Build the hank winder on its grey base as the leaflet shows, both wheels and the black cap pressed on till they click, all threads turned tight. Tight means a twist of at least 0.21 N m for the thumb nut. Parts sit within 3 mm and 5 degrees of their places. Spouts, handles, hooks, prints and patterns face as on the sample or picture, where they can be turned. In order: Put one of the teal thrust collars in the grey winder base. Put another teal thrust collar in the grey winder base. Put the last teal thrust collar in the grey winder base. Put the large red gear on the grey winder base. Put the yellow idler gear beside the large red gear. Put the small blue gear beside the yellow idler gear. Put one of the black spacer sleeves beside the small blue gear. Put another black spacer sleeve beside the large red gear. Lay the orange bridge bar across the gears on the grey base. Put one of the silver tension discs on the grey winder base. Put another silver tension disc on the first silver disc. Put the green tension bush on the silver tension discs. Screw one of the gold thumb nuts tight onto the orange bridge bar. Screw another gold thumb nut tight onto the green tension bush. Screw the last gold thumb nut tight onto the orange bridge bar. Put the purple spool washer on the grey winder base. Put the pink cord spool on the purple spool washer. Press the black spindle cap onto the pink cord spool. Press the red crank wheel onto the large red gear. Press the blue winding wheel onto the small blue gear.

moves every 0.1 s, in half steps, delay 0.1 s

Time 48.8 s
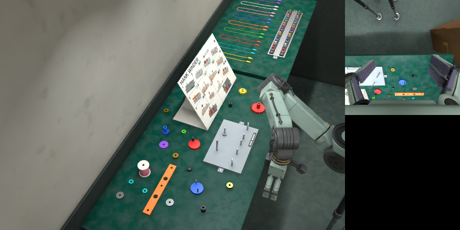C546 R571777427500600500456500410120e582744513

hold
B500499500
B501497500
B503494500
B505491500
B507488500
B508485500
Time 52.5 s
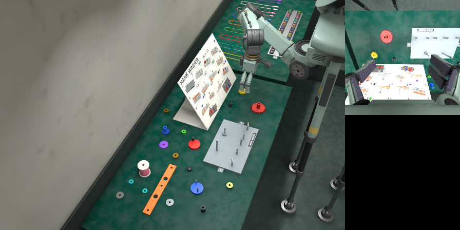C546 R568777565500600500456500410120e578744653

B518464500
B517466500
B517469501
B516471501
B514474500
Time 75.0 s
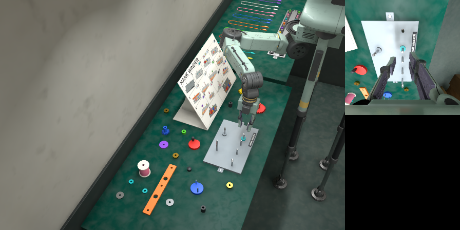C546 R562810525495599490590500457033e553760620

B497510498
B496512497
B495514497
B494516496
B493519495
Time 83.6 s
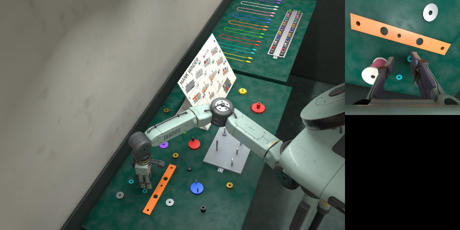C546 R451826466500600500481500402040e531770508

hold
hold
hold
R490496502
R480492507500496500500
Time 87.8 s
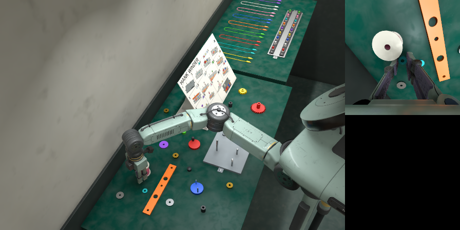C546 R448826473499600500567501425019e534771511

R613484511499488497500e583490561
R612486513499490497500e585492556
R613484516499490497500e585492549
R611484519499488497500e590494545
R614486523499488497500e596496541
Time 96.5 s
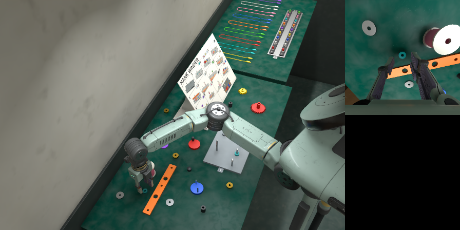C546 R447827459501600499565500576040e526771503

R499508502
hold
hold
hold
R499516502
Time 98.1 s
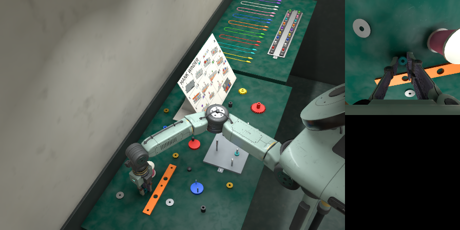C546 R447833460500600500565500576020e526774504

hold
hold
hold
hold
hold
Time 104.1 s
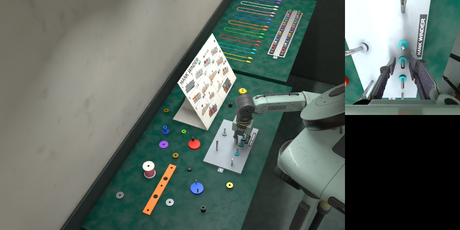C546 R557830517500600500590500457033e647776516

R502462505
R511446524
R523444547500500500503e518478484
R535450571e524484480
R543464588e524488480
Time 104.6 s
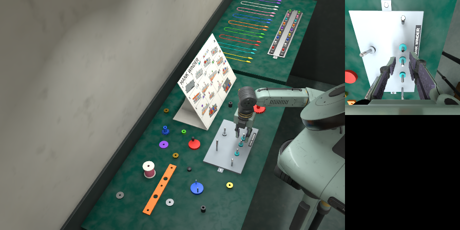C546 R561819523500600500591500458035e650771513

R548476597500500500500e522468474
R551482600e516466478
R551486600e509486489
R550492602e503504499
R551500604e498508504
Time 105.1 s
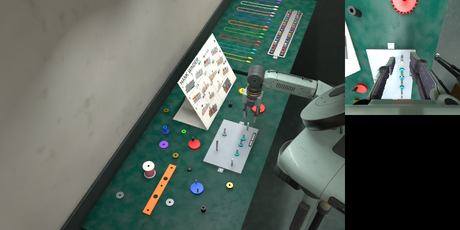C546 R573813548500600500591500458036e653767509

R550504602e492508509
R548508601e488508512
R546514596e485510515
R532524568e488512512
R518532538
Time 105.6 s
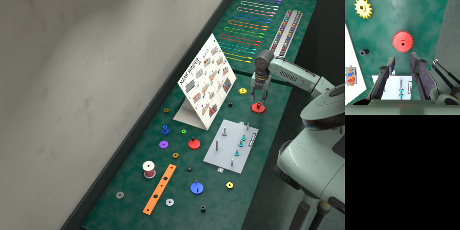C546 R587816575500600499590500457036e650770513

R504528515
R500518504
R498510499
hold
hold
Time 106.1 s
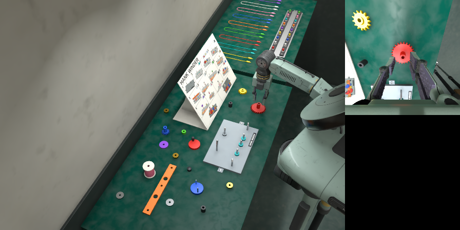C546 R587820577500600500591500457036e650772513

hold
R500510500
R500520500
R500536500
R500542500499500502489
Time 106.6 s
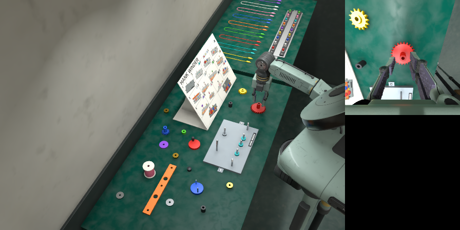C546 R587824577500600500591500457036e650774513

R501534498
R502516501500500500500
R500506500
R500502500e501492498
hold
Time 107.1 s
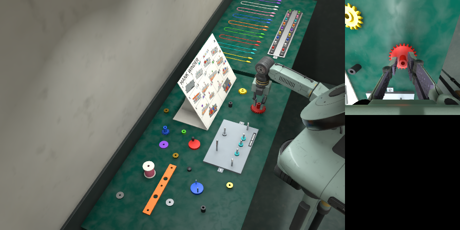C546 R587829577500600500591500457025e651777513

R500498500500500500475
hold
R500500500
hold
hold
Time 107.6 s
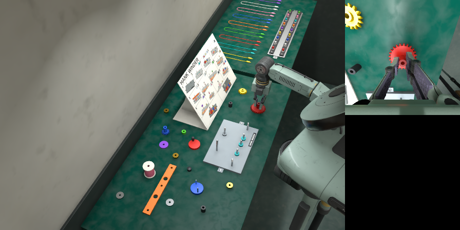C546 R587829577500600500591500457016e651776513

hold
hold
hold
hold
hold
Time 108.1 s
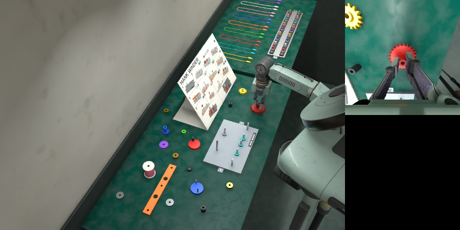C546 R587829577500600500590500457015e651776513

R500482500
R499464497
R492444483
R484436467
R472438444e507464488
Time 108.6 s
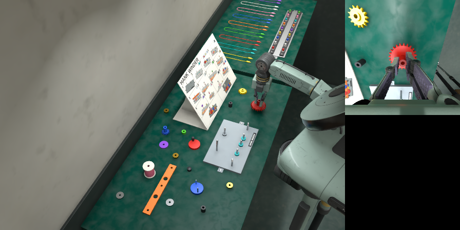C546 R586819573500600500591500457015e651772512

R464448426e508464486
R457460412e511472485
R456472409e507482490
R453480406e503484493
R453484406e500484496
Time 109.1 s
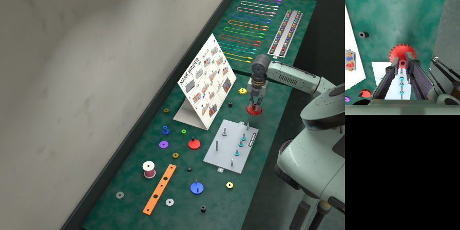C546 R575809552500600501591500457015e653765509

R452490403e496484498
R452494403e492486503
R452498403e486486507
R453500406e483484510
R452502403e477482514
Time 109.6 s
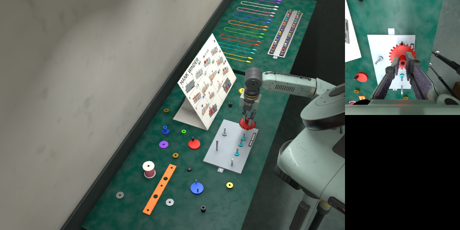C546 R563807527500600501590500457015e651760509

R452504403e471480518
R453510406e463480521
R453516411e457480523
R467526436e468490519
R482530466
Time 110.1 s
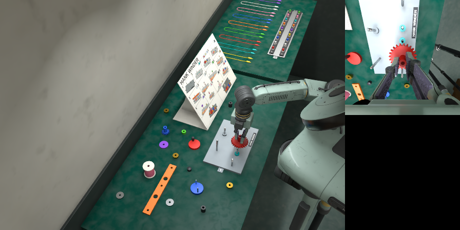C546 R552810504500600501591500458015e642755514

R494526489
R497516497
R500508500
hold
hold
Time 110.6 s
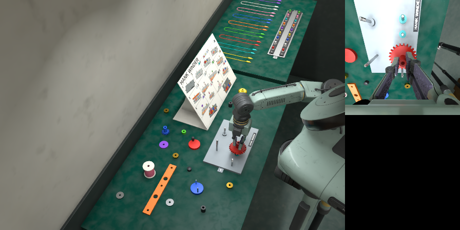C546 R551814503500600500591500457015e641756515

hold
R499502502
R499506502
R500510500
R500514500
R500520500
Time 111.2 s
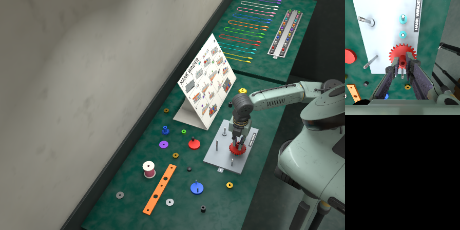C546 R551816503500600500591500457015e641757516

R500524500
R500526500
R501526498e501506503
R500520500e499504502
R500514500
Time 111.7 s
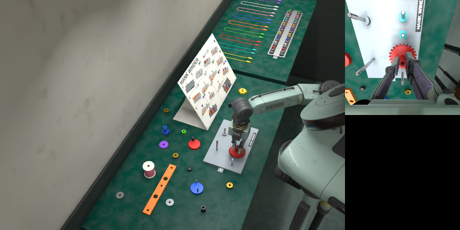C546 R551823503500600500591500458015e641760517

hold
hold
hold
R500500500500500500514
hold
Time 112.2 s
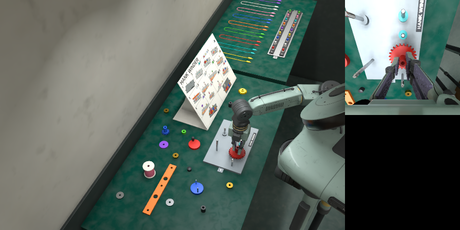C546 R551824503500600500591500458017e641760517

hold
hold
hold
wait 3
R499480502
R501462507
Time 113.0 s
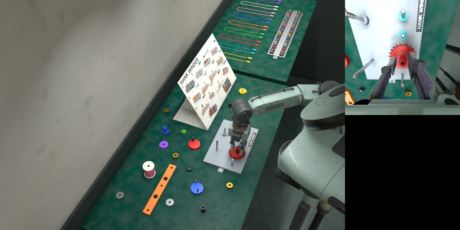C546 R551823503500600500591500458030e641760517

R507454535e512486488
R514458565500500500507e520492484
R519468593e521504487
R520480606e516514494
R520490615e507514499
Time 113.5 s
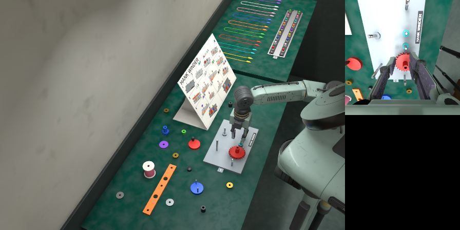C546 R554813518499600500590500457036e645760514

R522496616e501512503
R523500619e497514507
R522504616e491514511
R521508613e486512513
R522510616e480512517
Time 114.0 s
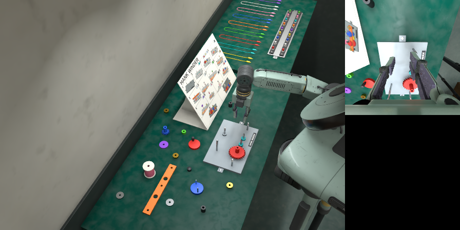C546 R560813548499600499590500457037e643763516

R521510618e474510519
R520512615
R520514615
R520516615
R521516613e449508528
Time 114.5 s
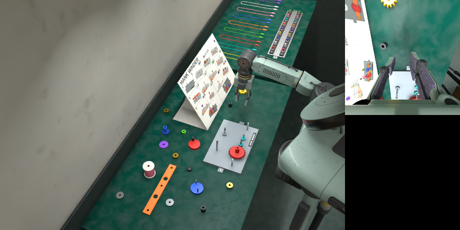C546 R566815578499600499590500457037e634767523

R521518613e443508528
R520520615e431510529
R517526607e422516530
R511532576
R505536544
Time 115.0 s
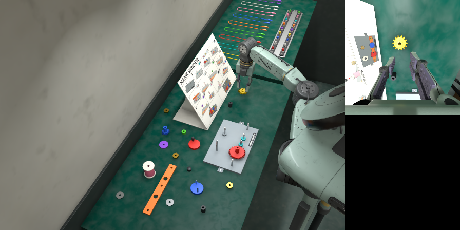C546 R571821606499600498590500457037e617771530

R503528519
R499518506
hold
hold
hold
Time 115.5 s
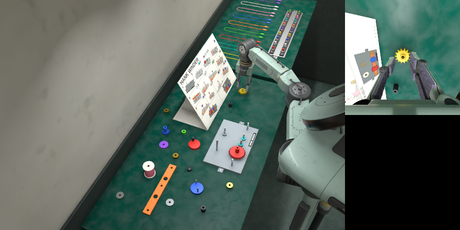C546 R572826610500600500590500457037e615773531

R500516500
R500530500500500500489
R500530500
R500518500
R500508500
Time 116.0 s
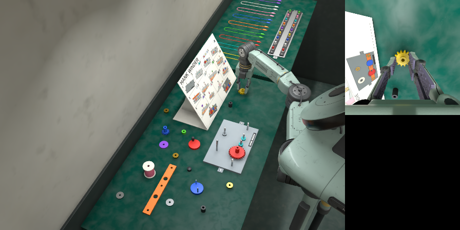C546 R572831610500600500590500457025e616776531

hold
hold
R500500500500500500475
hold
hold
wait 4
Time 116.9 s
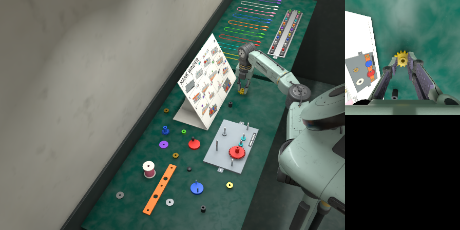C546 R572831610500600500590500457016e616776531

hold
hold
hold
hold
hold
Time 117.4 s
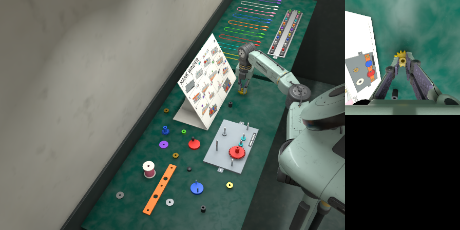C546 R572831610500600500590500457015e616776531

hold
hold
R499482497
R498464490
R494454463e535466484
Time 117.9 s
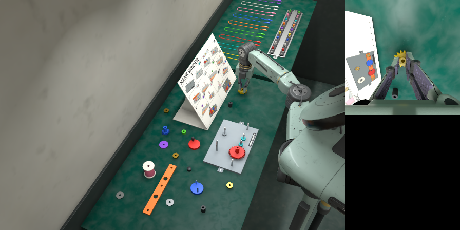C546 R572828609500600500591500458015e616775531

R490456433500498500500e557468479
R487458408500496500500e571474472
R484464395498496499500e568480468
R484470389497496501500e561480469
R481472386497496501500
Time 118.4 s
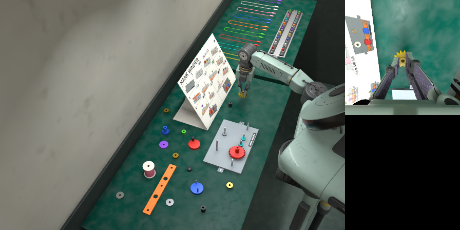C546 R568818586500600501592501460015e633767523

R483476386497496501500
R481478386497494501500e540486473
R482480388e535484474
R481482386496496500500e530482476
R482484384497496501500
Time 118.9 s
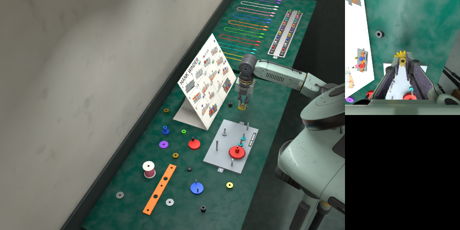C546 R563812557499600501593501464015e644763516

R481486386498496499500
R481490386498496499500e515488485
R482492384497494501500e510486487
R482500384e509488489
R483510393497496501500e502492496
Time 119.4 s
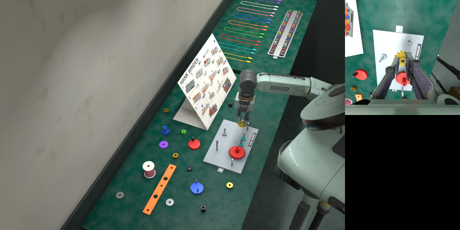C546 R559810527499600501594501467015e648760512

R487526423e499504502
R493536460e498510504
R497532486e500516504
R499518497e498512504
R500508500e497504501
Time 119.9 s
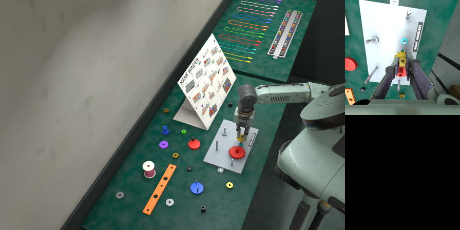C546 R557817516499600500595501468015e648762512

hold
R500500500
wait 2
R500502500
R500506500
R500510500
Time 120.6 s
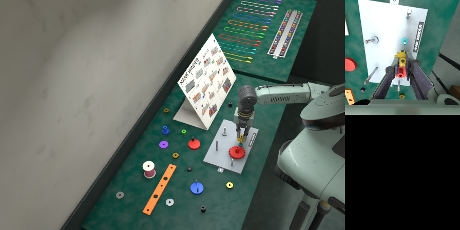C546 R557817516499600500595501468015e648762512

R500514500
R500520500
R500526500
R500528500
R500526500
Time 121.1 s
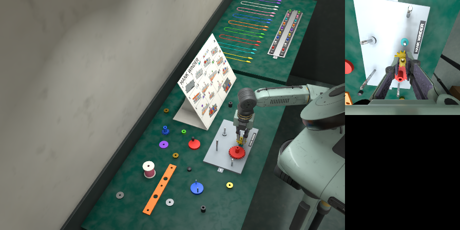C546 R557822516499600500595501468015e648765513

R500520500
R500512500
R500506500
hold
hold
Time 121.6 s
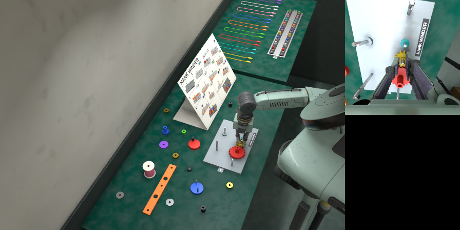C546 R557826516499600500595501468015e648767513

hold
R500500500500500500514
hold
hold
hold
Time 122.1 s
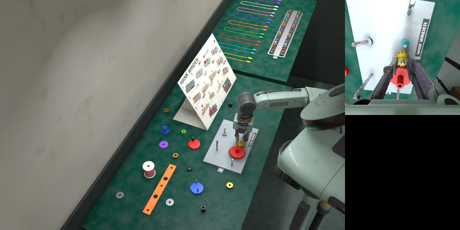C546 R557826516499600500595501468030e648767513

hold
hold
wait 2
R500484500e499488497
R500468500e500480496
R500448500e499472493
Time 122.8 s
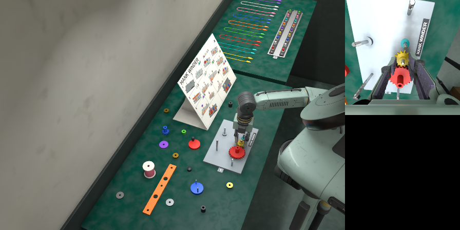C546 R557824516499600500595501468029e648765513

R500440500e499472493
R500458500
R500484500
hold
hold
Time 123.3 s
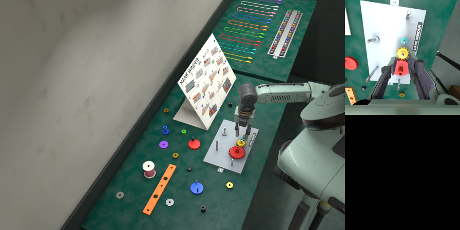C546 R557815516499600500595501468029e648761512

hold
B499505496
B497514488
B495525480
B494532475
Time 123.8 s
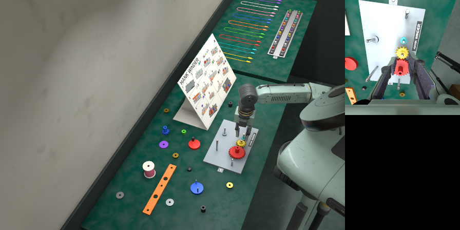C546 R558815514499600500594501466029e648761507

B494534474
B495532475
B495527478
B497518486
B499508494
